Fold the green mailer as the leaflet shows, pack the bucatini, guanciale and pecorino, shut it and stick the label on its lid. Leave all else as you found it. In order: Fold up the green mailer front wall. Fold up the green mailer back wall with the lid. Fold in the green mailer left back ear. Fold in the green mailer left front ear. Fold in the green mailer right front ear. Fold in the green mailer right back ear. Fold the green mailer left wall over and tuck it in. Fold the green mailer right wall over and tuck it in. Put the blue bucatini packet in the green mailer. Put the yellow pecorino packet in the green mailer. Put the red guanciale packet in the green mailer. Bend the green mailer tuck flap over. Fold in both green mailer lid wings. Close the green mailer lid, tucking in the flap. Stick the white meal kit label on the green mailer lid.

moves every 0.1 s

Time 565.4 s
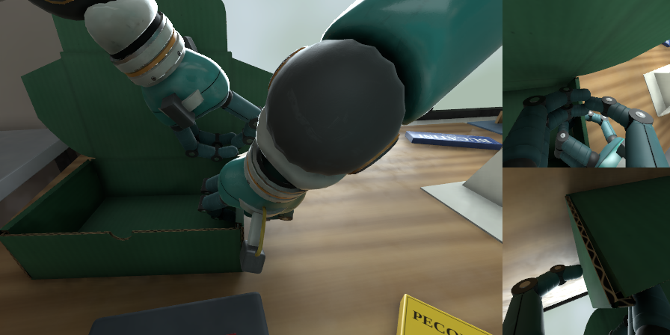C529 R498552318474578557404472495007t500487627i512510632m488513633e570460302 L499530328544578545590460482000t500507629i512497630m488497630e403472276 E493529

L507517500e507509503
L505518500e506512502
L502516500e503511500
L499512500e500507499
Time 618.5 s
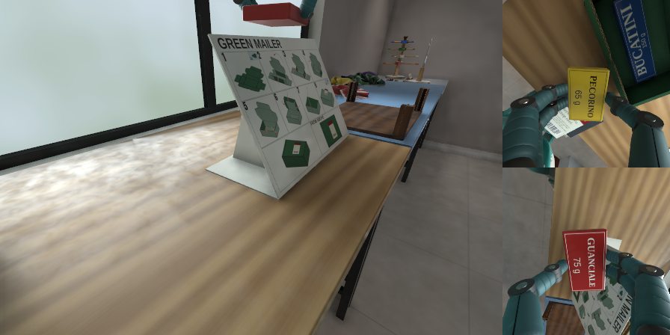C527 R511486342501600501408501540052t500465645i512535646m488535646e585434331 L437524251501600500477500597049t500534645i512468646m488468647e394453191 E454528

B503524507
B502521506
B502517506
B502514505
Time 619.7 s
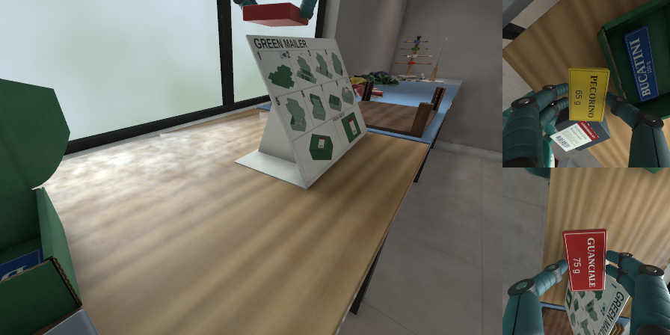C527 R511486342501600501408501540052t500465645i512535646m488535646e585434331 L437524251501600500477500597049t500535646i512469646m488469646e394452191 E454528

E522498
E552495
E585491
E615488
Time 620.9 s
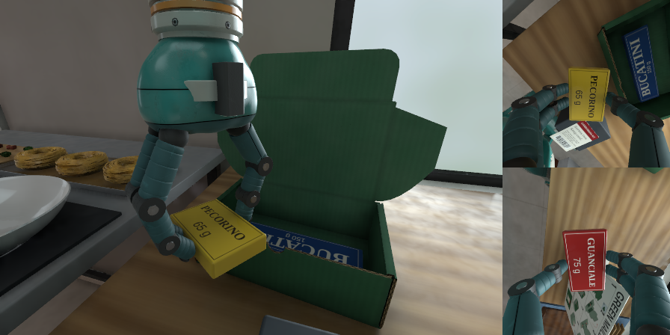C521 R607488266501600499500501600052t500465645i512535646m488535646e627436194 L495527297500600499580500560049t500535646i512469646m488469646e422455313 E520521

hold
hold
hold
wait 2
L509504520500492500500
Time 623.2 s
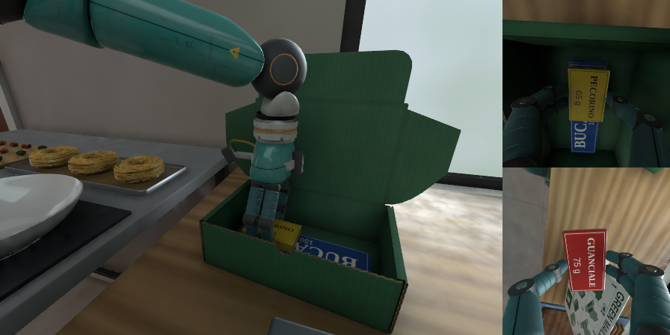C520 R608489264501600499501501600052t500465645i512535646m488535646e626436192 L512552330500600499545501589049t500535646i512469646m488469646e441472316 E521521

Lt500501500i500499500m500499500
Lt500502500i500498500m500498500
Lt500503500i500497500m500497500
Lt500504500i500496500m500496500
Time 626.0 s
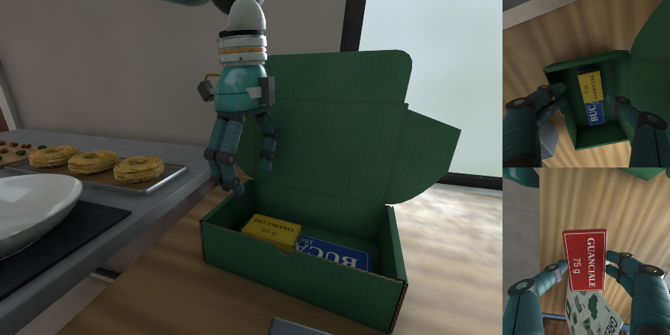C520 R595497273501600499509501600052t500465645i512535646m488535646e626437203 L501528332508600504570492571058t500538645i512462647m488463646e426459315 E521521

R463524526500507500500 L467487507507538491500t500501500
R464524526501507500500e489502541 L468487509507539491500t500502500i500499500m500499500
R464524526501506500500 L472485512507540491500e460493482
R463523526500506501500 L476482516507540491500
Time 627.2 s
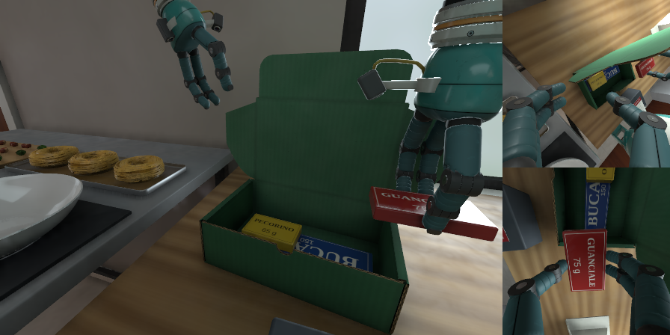C521 R547528308501600499536501593052t500465645i512535646m488535646e599449255 L490500361545587481544459420059t500539646i512462647m488462646e416460312 E521521

R475513521501504500500 L517492520505525494500
R472514524501505500500 L510496511504514497500
R470516525500505500500
R476520519500503500500
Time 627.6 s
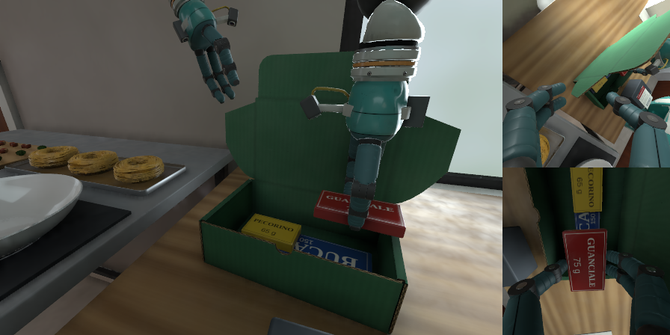C520 R535535318501600499543501590052t500465645i512535646m488535646e585456265 L493499365545586476527461412059t500539646i512462647m488462646e429460316 E521521

R486524511e482514509 L499500501500499500500
R496528504501501500500e491513505
R500529501
R500529500
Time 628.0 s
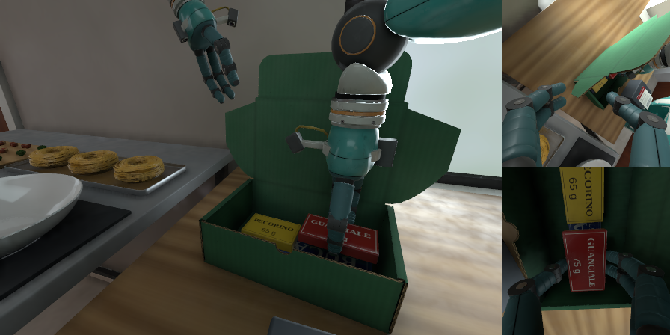C520 R533547320501600499544500590052t500465645i512535646m488535646e580463268 L493499365545586476527461412059t500539646i512462647m488462646e429460316 E521521

R500524500
R500514499
hold
hold
R500500500
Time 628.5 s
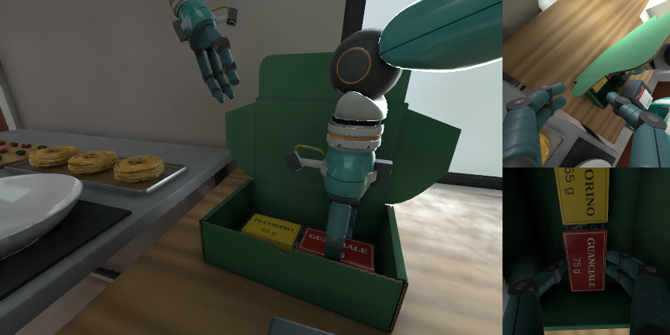C520 R533552320501600500544500590052t500465645i512535646m488534646e579467268 L493498365545586476527461412059t500539646i512462647m488462646e429460316 E521521

hold
hold
L500500499
R500500499
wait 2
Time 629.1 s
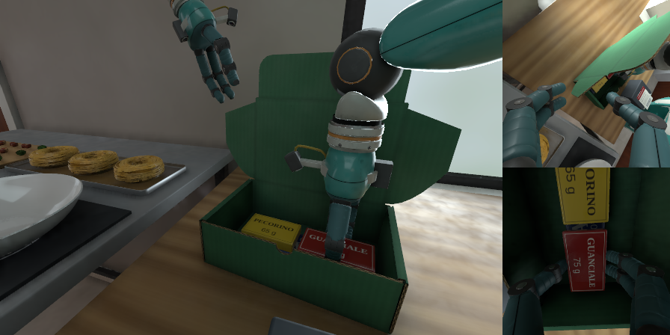C520 R533552320501600500544500590054t500464645i512535646m488535646e579467268 L493499365545586476527461412059t500539646i512462647m488462646e429460316 E521521

Rt500512498i500490498m500490499
Rt500506499i500496499m500496500
Rt500499500i500501500m500501500
Rt500498500i500502500m500502500
Rt500497500i500503500m500503500
Rt500496500i500504500m500504500
Rt500493500i500506500m500506500
hold
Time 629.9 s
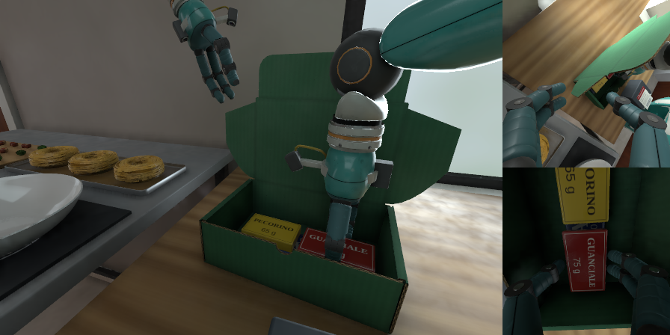C520 R533552320501600500544500590065t500458645i512540646m488540646e579467268 L493499365545586476527461412059t500539646i512462647m488462646e429460316 E521521

Rt500496500
Rt500499500
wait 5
R500492500
R500481500
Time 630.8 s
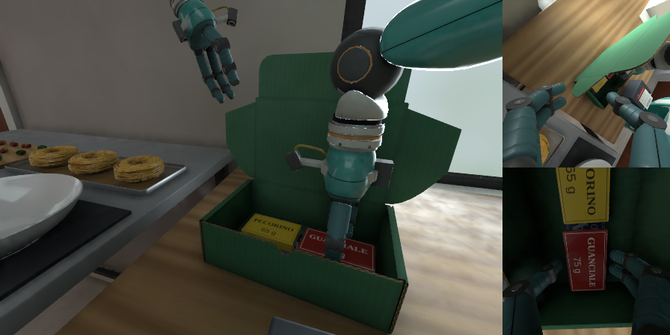C520 R533551320501600500544500590069t500456645i512542646m488542646e580466268 L493499365545586476527461412059t500539646i512462647m488462646e429460316 E521521

R500468501
R500458500e504473497
R500466500
R500485500
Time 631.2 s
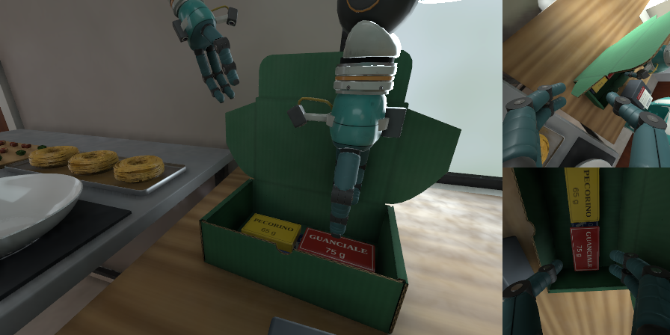C520 R533536320501600500544500590069t500456645i512542646m488542646e581457267 L493498365545586476527461412059t500539646i512462647m488462646e429460316 E521521

hold
hold
R507489491502492500500t500502500i500498500m500498500
R514479481505483500500t500503500
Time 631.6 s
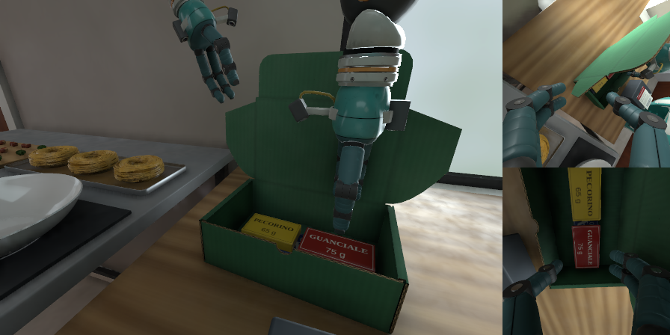C521 R534534318501600501539499592069t500456645i512542646m488542646e584455265 L493499365545586476527461412059t500539646i512462647m488462646e429460315 E521521

R520479479508474500500t500511500i500492500m500492500
R523485480510465500500t500503500i500498500m500498500
R524487481511461500500t500510499i500491500m500491500e540489469
R524486483511461500500t500498500i500501500m500501500e538490466
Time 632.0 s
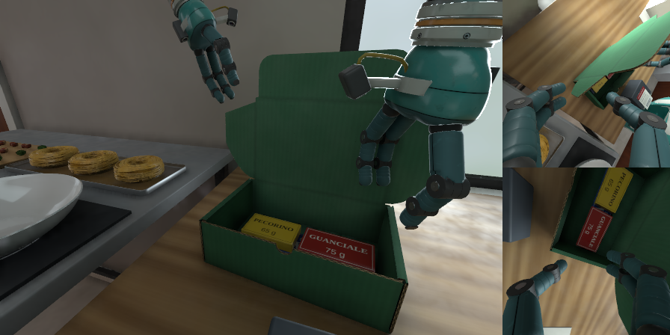C520 R544526310497599515491485598057t500463645i512537646m488537646e601449254 L493499365545586476527461412059t500539646i512462647m488462646e429460316 E521521

R524484487511461500500i500501500m500501500e535494465
R524482491511461500500i500503500e532497465
R524480498511461500500e527500467
R523477505511461500500e520501472
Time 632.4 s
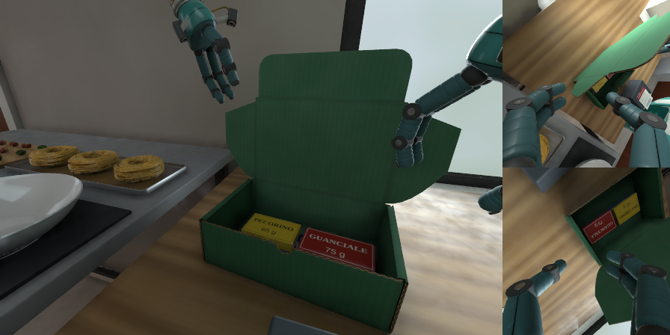C520 R554518306484595526439470573059t500462645i512538646m488538646e615447238 L493499365545586476527461412059t500539646i512462647m488462646e428460316 E521521

R523474511511461500500e515502478
R523474515511462500500e510505486
R522475519511462499500e506508494
R520473523512460499500e500509503
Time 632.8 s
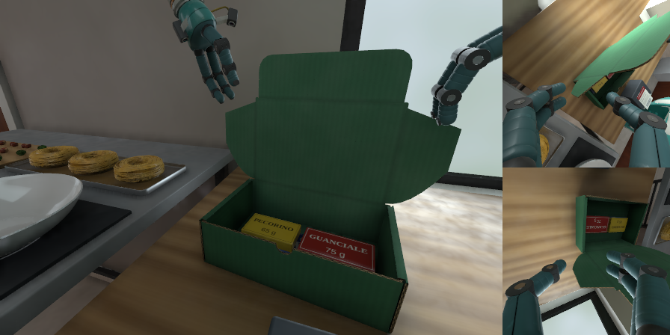C520 R563506313468591527410462522059t500461645i512538646m488538646e620449231 L493498365545586476527461412059t500539646i512462647m488462646e428460316 E521521

R515480529512460500500e492513518
R509485535512462500500e483513529
R504493525508475499500
hold
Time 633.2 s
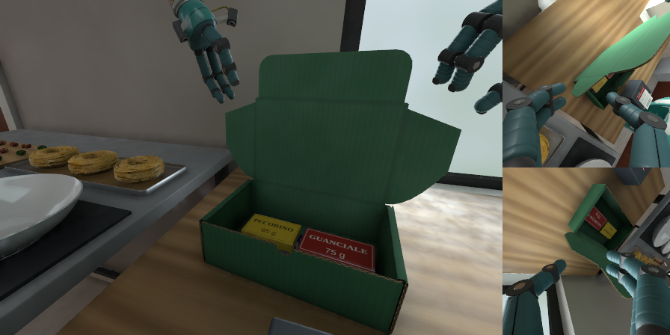C521 R568499324455587520413462470059t500461645i512538646m488538646e614454240 L493499365545586476527461412059t500539646i512462647m488462646e429460315 E521521

R500500500501499500500
R501500499500500500500
hold
hold
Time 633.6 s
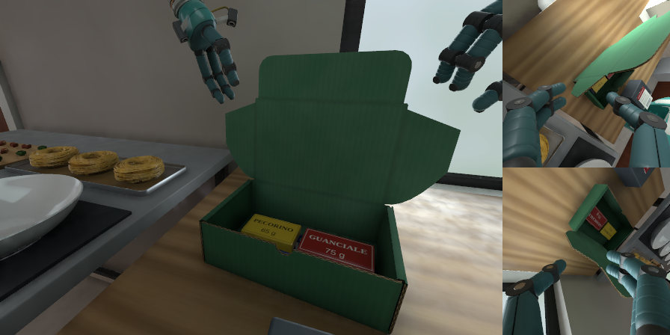C520 R568499325455587520413462468059t500461645i512538646m488538646e614454241 L493499365545586476527461412059t500539646i512462647m488462646e429460316 E521521

R492516504 L508515496
R485530508 L515529491
R482536509 L518535490
R483530509499503500500 L517529492499497500500
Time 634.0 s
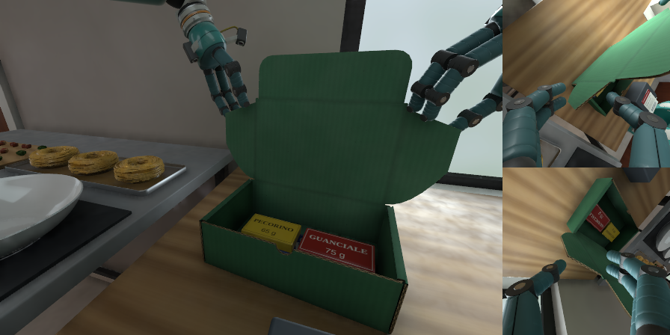C520 R563510327455587520413462468059t500461645i512538646m488538646e612460244 L498509362545586476527461412059t500539646i512462647m488462646e428465316 E521521

R487517504492517504500e495502506 L512517493492484504500
R491503500485530507500 L506503493485470508500
R493496497485530507500 L502496493484469508500
R492499495488524506500 L499498492487474506500
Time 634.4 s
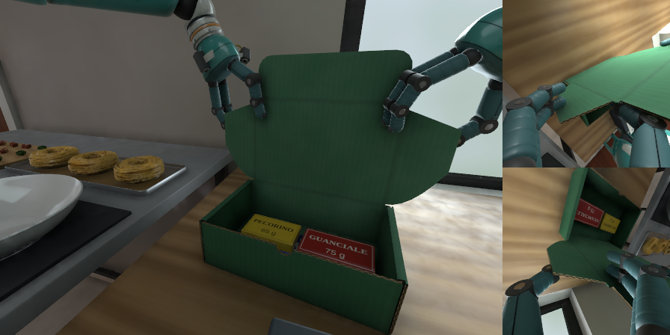C520 R558514328455587521412453506060t500461645i512538646m488538646e611459246 L502512359545586476558452435060t500539646i512462647m488462646e427466316 E521521

R492499495489519505500 L500499491489478506500e490493498
R491499496490517505500 L502499490490481505500
R489500498492515504500 L504500490491483504500t500501500
R488500499493513503500 L505501489491484504500m500504500
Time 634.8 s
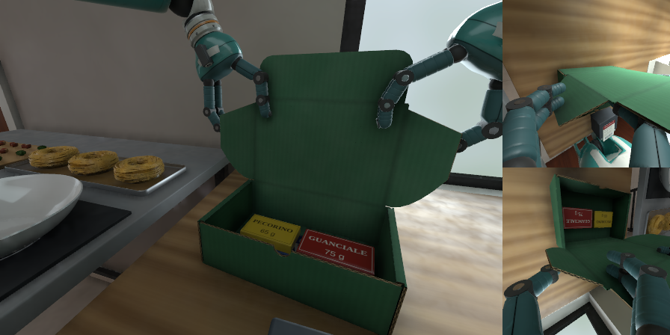C520 R554513326455587520421451536061t500459645i512538646m488538646e611457246 L502512355545586477578449463061t500538645i512462647m488459646e423464315 E521521

R487500500495511503500t500503500e496494504 L507501489492486504500
R486500501496509503500 L508501490494489503500t500501500m500506500
R487500502497506502500t500502500i500499500m500499500 L509501491495491502500
R488500503498503501500t500505500i500497500m500497500 L510500492496493501500m500507500
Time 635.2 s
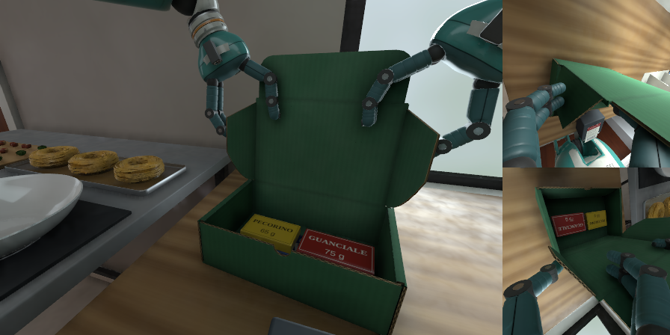C520 R549513327455587521428451550062t500458645i512538646m488538646e609455247 L505513351545586477585451482061t500539645i512462647m488459646e422463315 E521521

R489500505499502501500t500507500i500495500m500495500 L511500493498496501500
R491500505t500503500i500501500m500501500 L510500495m500507500
R500499501501499500500i500502500 L501500501500501500500
R509499497502498500500 L491499507501504499500
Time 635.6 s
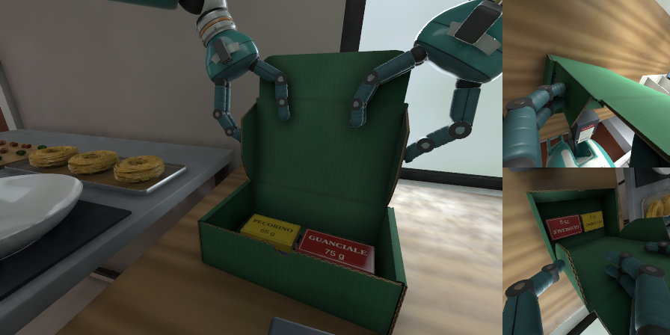C520 R547513328455587520429452551059t500460646i512536646m488536646e607455249 L508513349545586476586451486060t500540645i512462647m488462647e424463315 E521521

R514500496503495499500 L487499510504507497500m500505500
R515498497504493499500t500502500 L487498511505510497500
R516490496502495499500 L486490511504507498500m500503500
R516481494 L485481509m500501500
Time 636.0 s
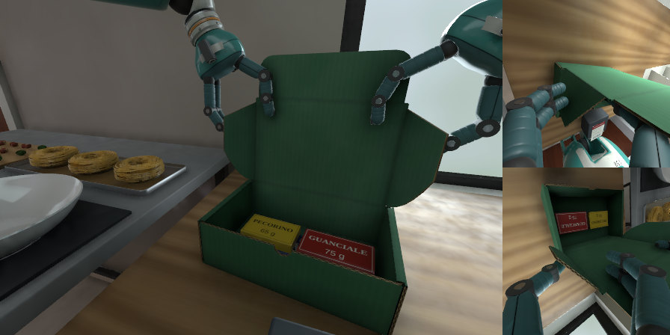C520 R553511326455587520425451544059t500461646i512537646m488538646e611456245 L502511354545586476582449473058t500540645i512462647m488466647e422463314 E521521

R516476492e508486488 L484476508m500498500
R516477492t500499500e507486488 L484476508m500496500
R516477492500500500500 L484477508
R515477493 L485478507
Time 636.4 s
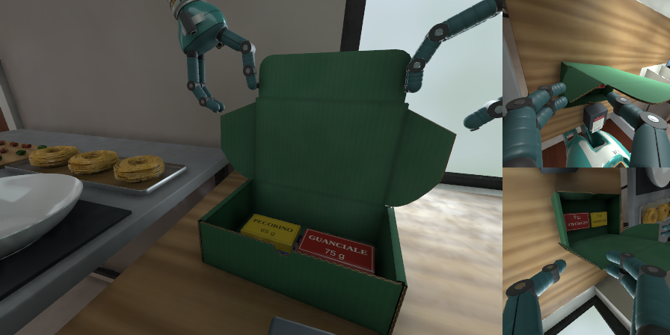C520 R561501322455587521425451544059t500461646i512538646m488538646e614450240 L495500357546586477582449473060t500540645i512462647m488463647e420458314 E521521

R509487495 L491488504
R503496499 L497496502
hold
hold
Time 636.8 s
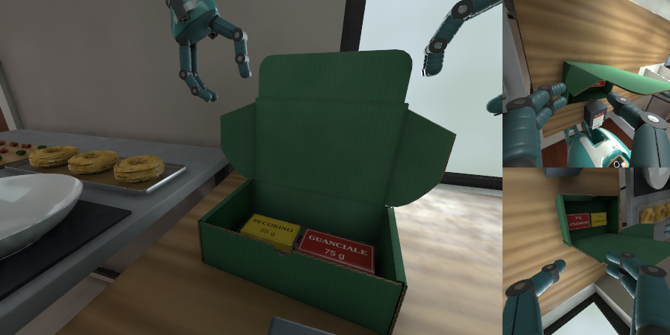C520 R563497321455587521425451544060t500461646i512538646m488538646e615449239 L492497359545586477582449473060t500540645i512462647m488462647e420457314 E521521

R500497503503485493500t500504500i500496500m500496500 L498512505490490497500
R499495506506470485500t500505500i500495500m500495500 L495524509480481494500
R497495508506465482500t500505500e478491523 L494530512477478493500
R497494507506465482500t500505500i500495500m500495500e478488520 L494525511479479493500
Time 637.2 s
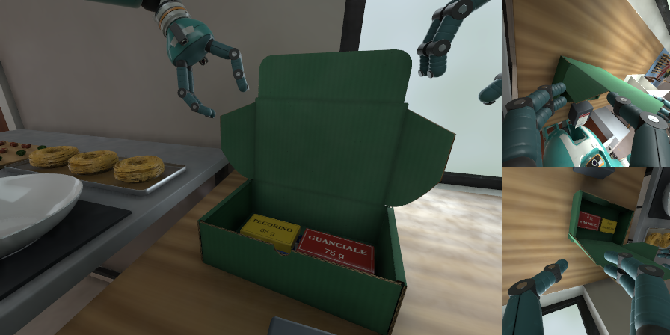C521 R563496323465593512407464510052t500465646i512534646m488534646e609447246 L491505362557576469581441505060t500540645i512462647m488462647e421464314 E521521

R498493505507465483500t500505500i500495500m500495500e479489517 L497515506487486495500
R499493504507465483500t500505500i500495500m500495500e481490514
R499493506507465482500t500505500i500495500m500495500e482490512
R498496507506465482500t500505500i500495500m500495500e483492511
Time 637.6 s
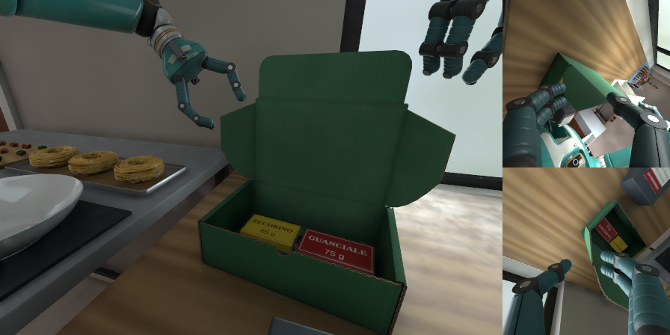C520 R563493326486599508410490457041t500470646i512529647m488529646e600443252 L491508363564569468576439521060t500540645i512462647m488462647e421468314 E521521

R496494508506465482500t500505500i500495500m500495500e485491508
R494493507507465483500t500505500i500495500m500495500e487490506
R492497506506468485500t500505500i500495500m500495500e490493505
R489496507505474487500t500505500i500495500m500495500 L500500500
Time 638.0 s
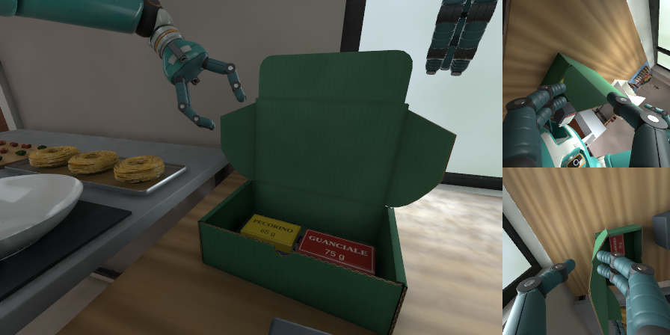C520 R561490329505599515444515418030t500476646i512523646m488523646e595439255 L491508363564570468577439521060t500540645i512462647m488462647e421468314 E521521

R479500511503485492500t500505500i500495500m500495500
R469499516t500505500i500495500m500495500
R463500518t500505500i500495500m500495500
R463500517t500505500i500495500m500495500
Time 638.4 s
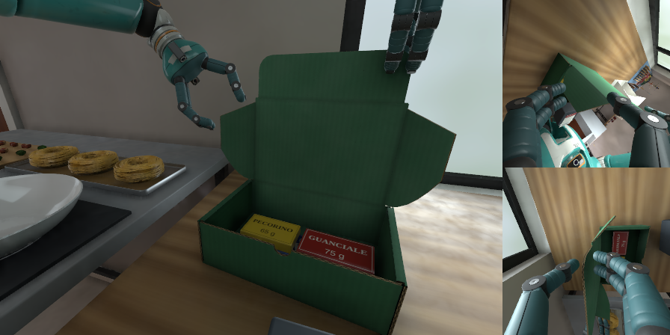C520 R549490335510598518457521412019t500482646i512518647m488518646e584439262 L491508363564570468577439521060t500540645i512462647m488462647e421468314 E521521

R477500511500500500500t500505500i500495500m500495500
Rt500505500i500495500m500495500
R501500500t500505500i500495500m500495500
Rt500505500i500495500m500495500
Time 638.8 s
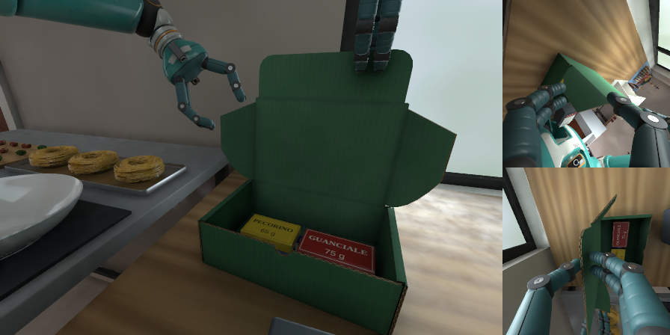C520 R543490338510598518457521412007t500488646i512512647m488512647e577440265 L491508363564570468577439521060t500540645i512462647m488462647e421468314 E521521

Rt500505500i500495500m500495500
Rt500505500i500495500m500495500
Rt500501500i500499500m500495500
R499500499502500499500t500509496i500494497m500494497
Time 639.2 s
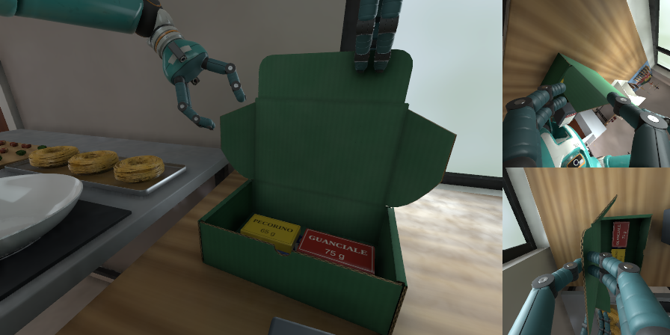C520 R543490338510598518457521412001t500491646i512509647m488509647e578440264 L491508363564570468577439521060t500540645i512462647m488462647e421468314 E521521

R497501495510500495500t500517490i500487493m500488493e512490492
R495502489518500491500t500525485i500482490m500483490e519484486
R493502486522500489500t500523486i500483491
R493503485523500489500i500483492m500483492
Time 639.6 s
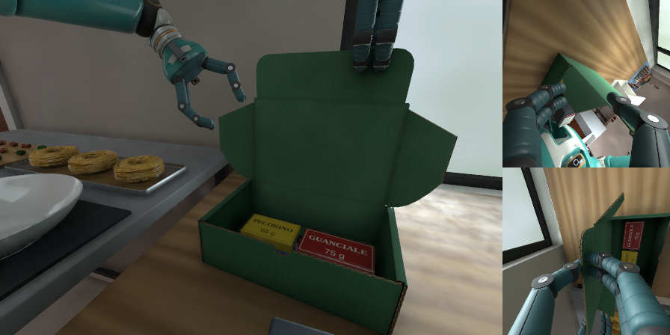C520 R541491335521589540461545420000t500492645i512507646m488507646e584434260 L491508363564570468577439521060t500540645i512462647m488462647e421468314 E521521

R492505484523500489500t500523486
R493507487522500489500
R495510491521500490500 L500500500
R498513495518500491500
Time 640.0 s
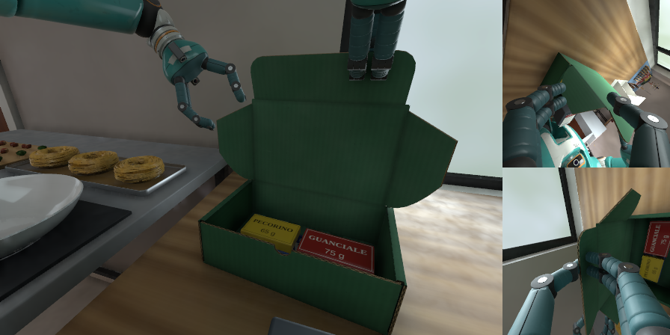C520 R539492330534566567471575440000t500491646i512507645m488507645e584432259 L491508363564570468577439521060t500540645i512462647m488462647e421468314 E521521

R499515499514500493500i500485493m500485493
R500518501510500495500
R500521501508500496500
R500522501507500495500
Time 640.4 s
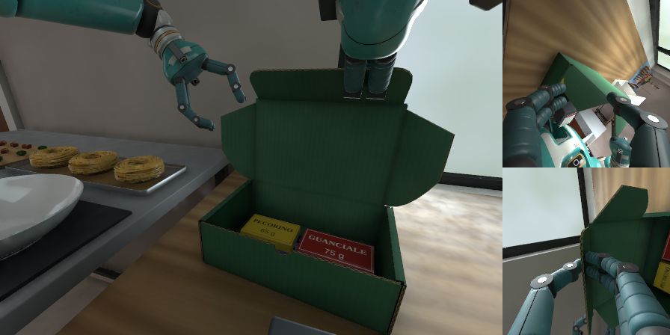C520 R538497329538550578478587456000t500492645i512506645m488506645e580436262 L491509363564570468577439521060t500540645i512462647m488462647e421468315 E521521

R500521502507500495500
R501521502507501496500
R501522502507501497500
R501523502507500496500
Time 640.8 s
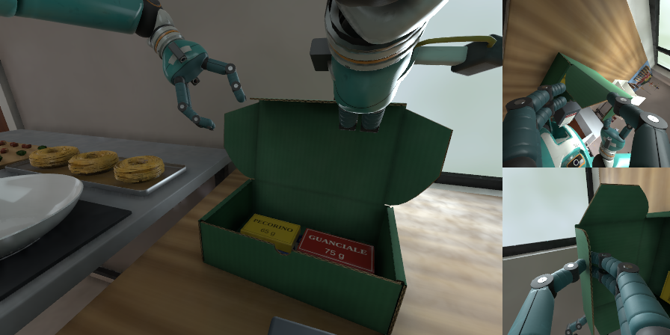C520 R538504330541537583483593467000t500493644i512507646m488507646e576442266 L491508363564570468577439521060t500540645i512462647m488462647e421468314 E521521

R501523502506500496500t500521488i500483491m500483491e487517509
R501522502506501496500
R501521502506501496500
R501518501503500498500t500520490i500481490m500481490
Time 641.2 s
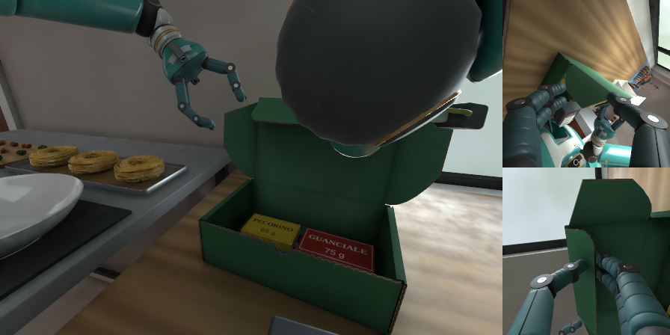C520 R539510330543523587490597480000t500493643i512509647m488509647e571449269 L491508363564570468577439521060t500540645i512462647m488462647e421468315 E521521

R500514501t500522489
hold
hold
hold
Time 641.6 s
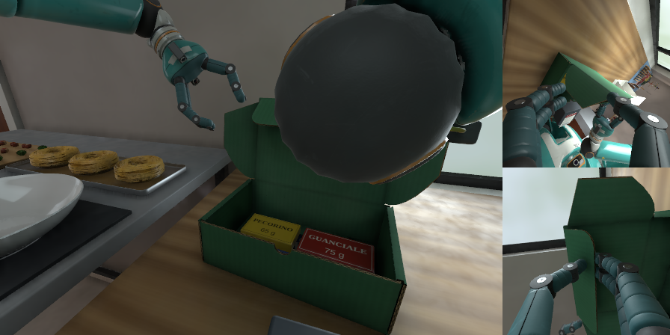C520 R539511331543520588491598483000t500492644i512508647m488509647e570451270 L491508363564570468577439521060t500540645i512462647m488462647e421468315 E521521

hold
hold
L500499502
hold
L501499502
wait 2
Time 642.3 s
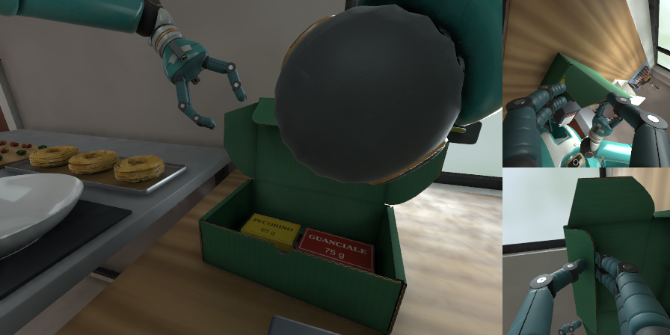C520 R539510331543520588491598483000t500492644i512508647m488509647e570451270 L491508364564570468577439521060t500540645i512462647m488462647e422468315 E521521

R500503499479500508500t500514494i500488494m500488494
R499495497466500515500t500502499i500498499m500498499
R497492493474499513500t500499500i500501500m500501500
R496490492t500498500i500502500m500502500
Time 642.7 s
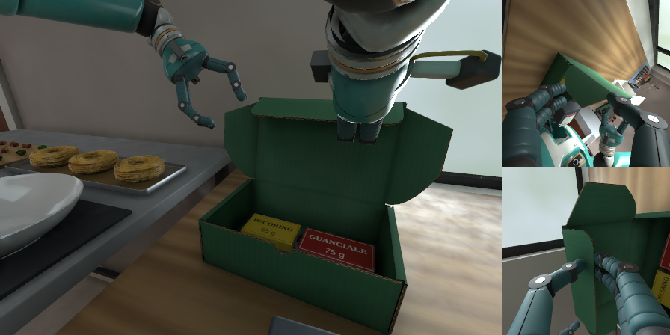C520 R538507329538549579479587456002t500490644i512510648m488510648e578442265 L491508364564570468577439521060t500540645i512462647m488462647e422468315 E521521

R498486495495500501500t500498500i500503499m500503499
R500482497t500494500i500508499m500508499
R507484496t500482501i500515499m500515499
R516488494t500473501i500521500m500521500
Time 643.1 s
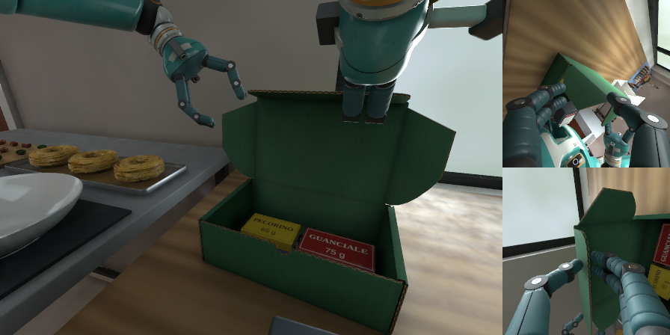C520 R539500327538552577478585453015t500484644i512517647m488517647e581436262 L491507364564570468576439521060t500540645i512462647m488462647e422468315 E521521

R527493489t500475501i500522500m500522500
R535497484t500486501
R538499482m500508499e532493476
R537499482t500499500e531493474
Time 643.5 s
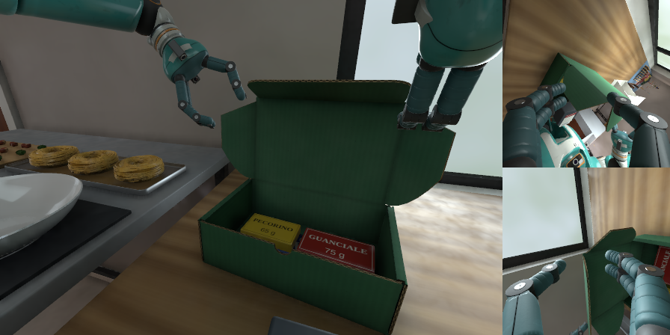C520 R552498320538552576478585453059t500461646i512537647m488537647e594433253 L491508364564570468577439521060t500540645i512462647m488462647e422468314 E521521

R537498483
R535499484
R522499490
hold
